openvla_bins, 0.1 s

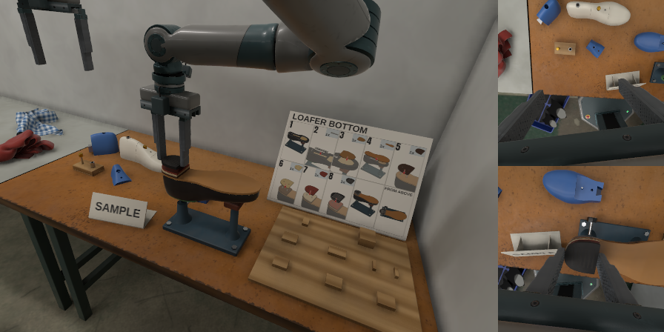R -189 -22 669, -9 87 48, 92 25 -28, 56. L -487 -272 707, -9 87 48, 98 15 -10, 128. Base. Camera 521, 9 -87 -48

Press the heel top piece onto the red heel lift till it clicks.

128 129 128 128 129 127 92 128 128 128 128 128 128 255 128 128 128
